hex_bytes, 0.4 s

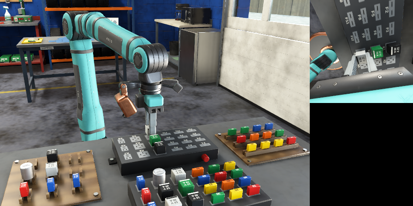R -13 393 810, 0 100 0, 30 0 -95, 27. Camera 460, 0 36 93, 100 0 0

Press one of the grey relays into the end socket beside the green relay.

7FE7FA907800800801FFF
